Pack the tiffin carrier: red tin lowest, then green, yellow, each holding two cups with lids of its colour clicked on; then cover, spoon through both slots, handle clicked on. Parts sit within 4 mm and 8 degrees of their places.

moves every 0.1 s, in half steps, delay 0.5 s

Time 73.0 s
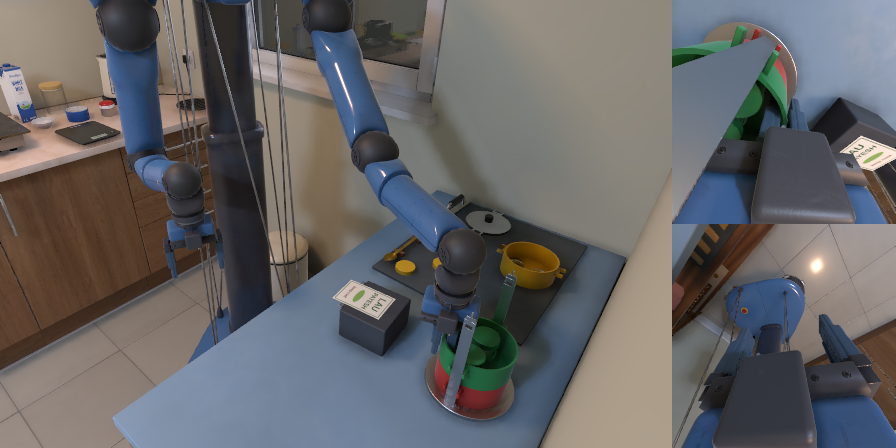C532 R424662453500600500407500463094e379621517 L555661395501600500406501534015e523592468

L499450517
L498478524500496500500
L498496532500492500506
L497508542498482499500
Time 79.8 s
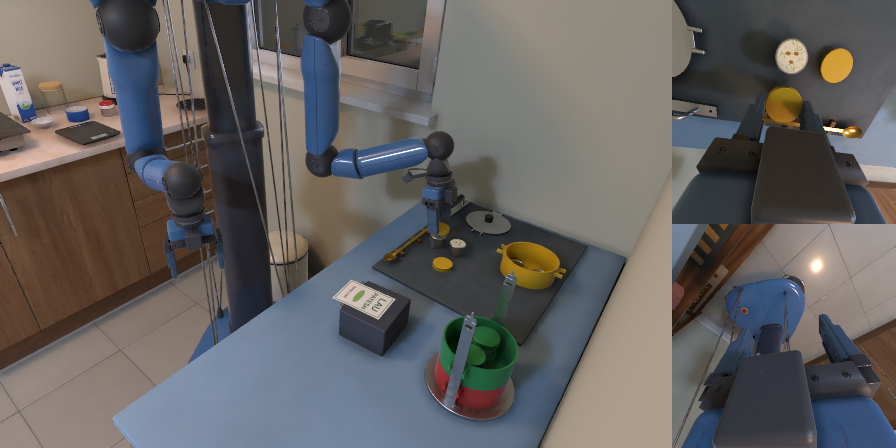C532 R424662453500600500407500463094e379621517 L576664504513598488434500425050e493625533

L501520498
L500504500502500504500
L500484500
L500448500
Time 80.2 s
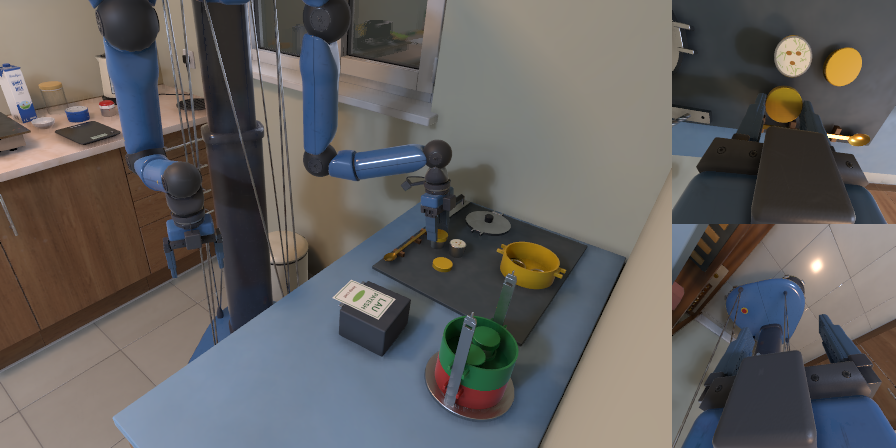C532 R423662453500600500407500463094e379621517 L576668504514598488434500425050e493625534

L504418498
L516424490
L537446476
L565472460
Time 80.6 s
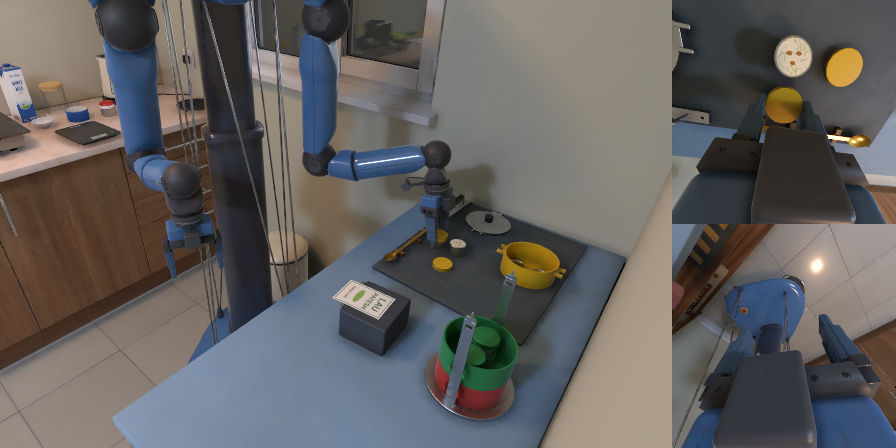C532 R424662453500600500407500463094e379621517 L576668504513598488434500425050e493626533

L585490448
L592498446
L592498446
L589498446
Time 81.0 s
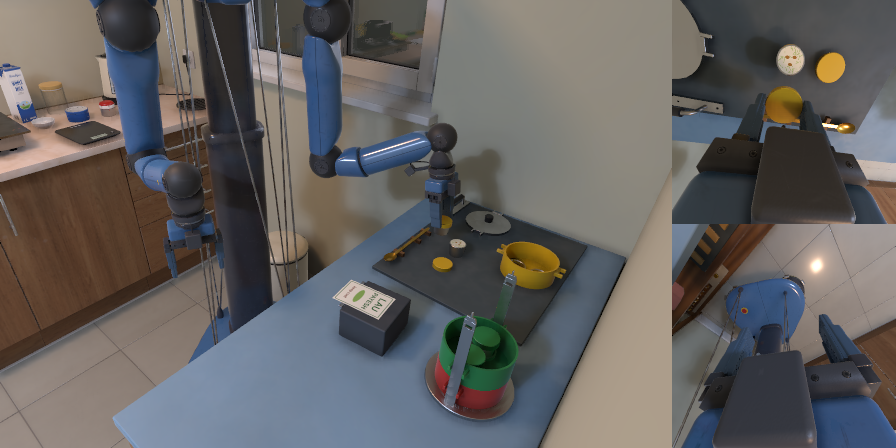C532 R424662453500600500407500463094e379621517 L578654503513598488434500425050e502625531

L589498446
L591498445
L591498445
L589500446
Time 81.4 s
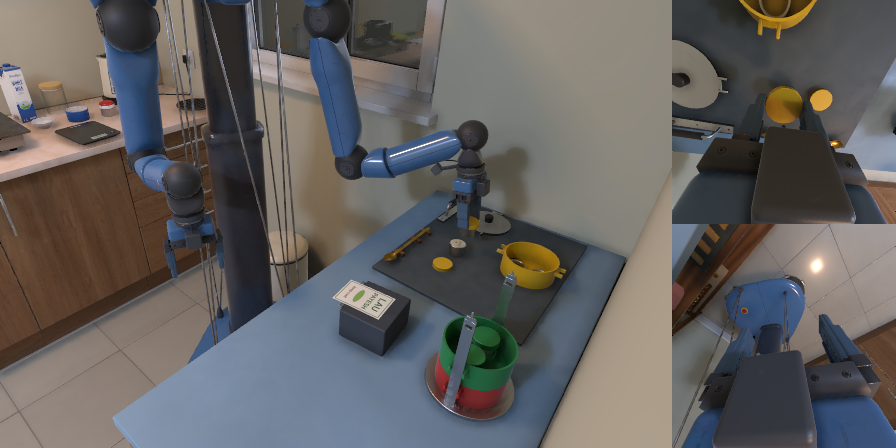C532 R424662453500600500407500463094e379621517 L597651492512599489434500425050e522621523

L583500451
L561498462
L540498476
L519498489
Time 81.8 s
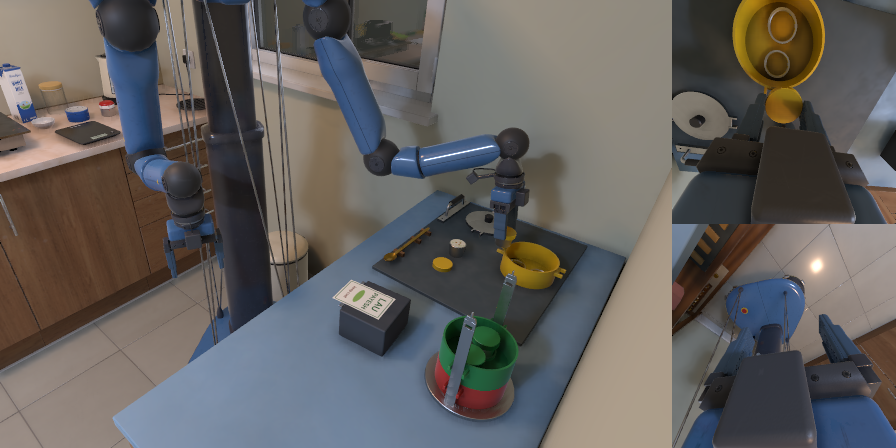C532 R424662453500600500407500463094e379621517 L617651480512599489434500425050e540612515

hold
hold
hold
hold
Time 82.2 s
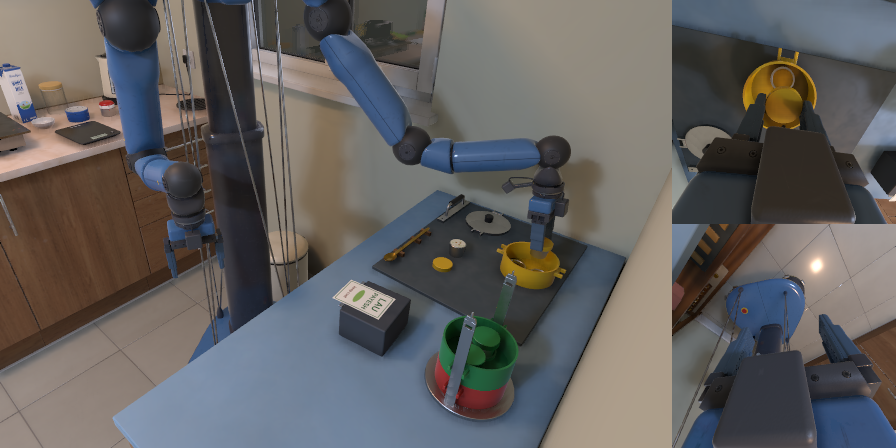C532 R424662453500600500407500463094e379621517 L633651471512599489434500425050e553601508

L500510500
L500524500
L500540500
L499552502
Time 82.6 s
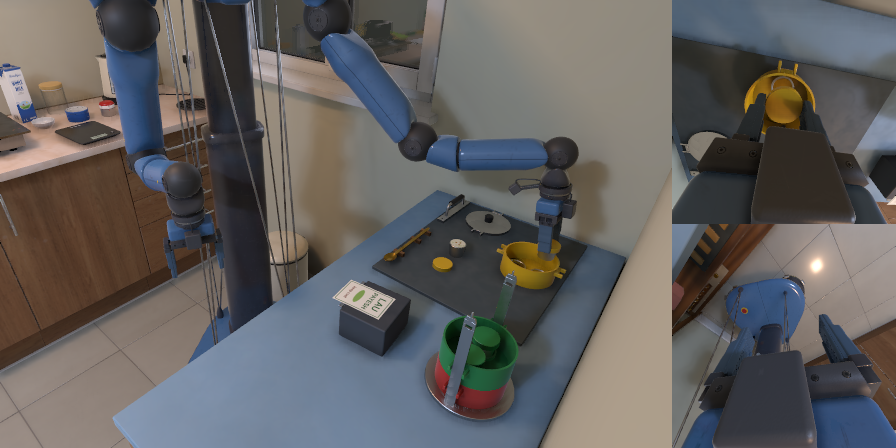C532 R424662453500600500407500463094e379621517 L634651470513598488434500425050e553601508

L499550502
L500540500
L500528500
L498520499
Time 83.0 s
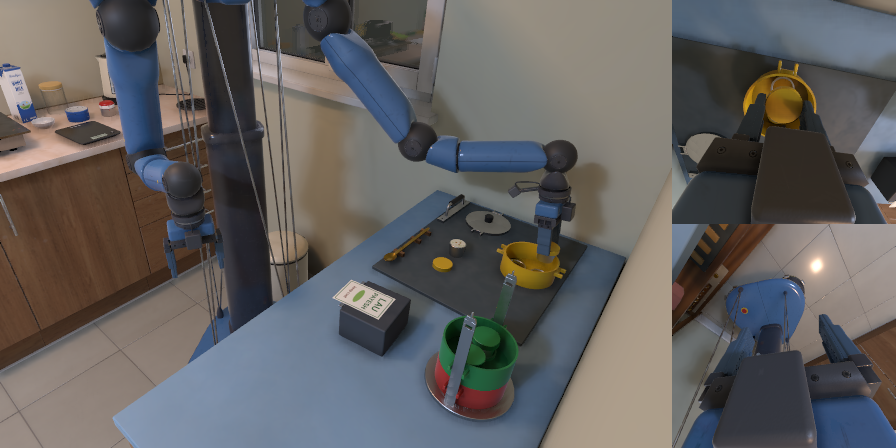C532 R424662453500600500407500463094e379621517 L634655470513599489434500425050e553601508

L497510500
hold
hold
hold
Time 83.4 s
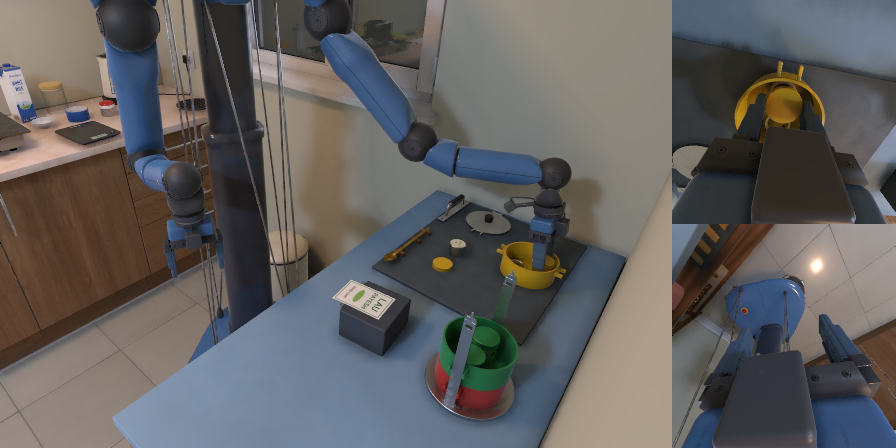C532 R424662453500600500407500463094e379621517 L634665470513599489434500425050e554601508

L500500500500500500510
L500500500500500500507
hold
hold
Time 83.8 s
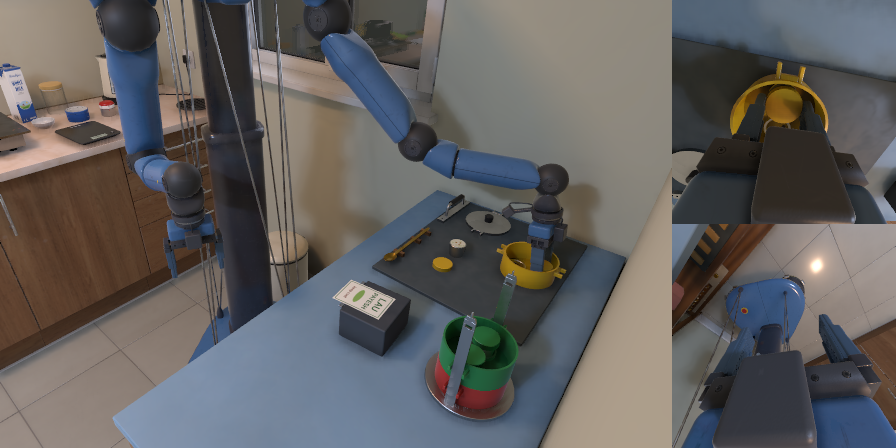C532 R424662453500600500407500463094e379621517 L634667470513598488434500425050e553601508

hold
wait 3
R500494500 L500494500
R500482500e500482500 L500480500e500482500
R500466500e499464502 L500464500e500464500
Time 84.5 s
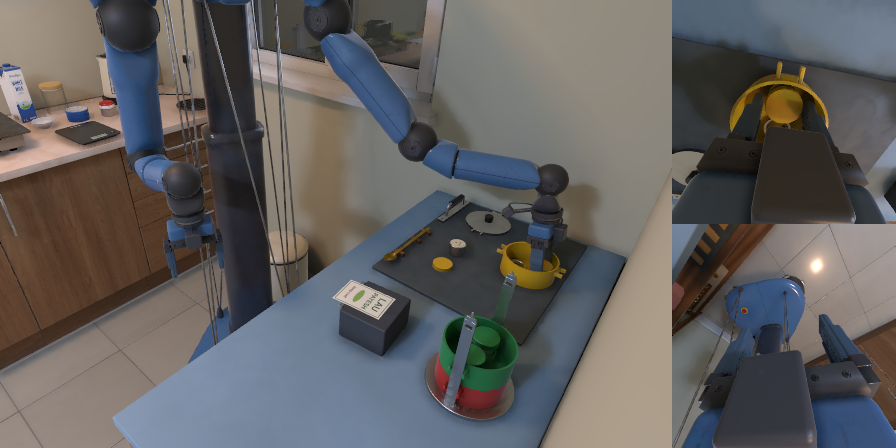C532 R424662453500600500407500463094e379621517 L634667470513598488434500425057e553601508

R499454502e500456500 L500454500e500456500
R499450502e501458498 L499450502e500458500
R500452500e501458498 L499452502e500458500
R500462500e500458500 L499462502e500458500
R500478500e497464503 L500478500e501464498
hold
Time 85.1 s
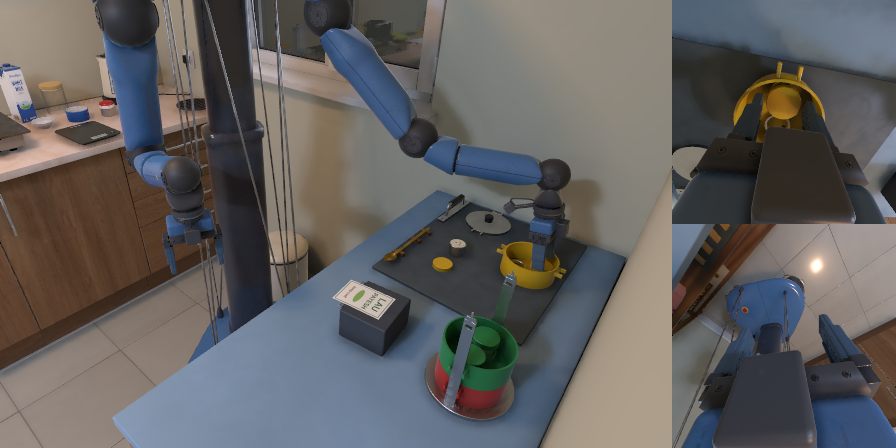C532 R424658453500600500407500463094e379617517 L634663470513598488434500425057e553597508

hold
L500500500
hold
hold
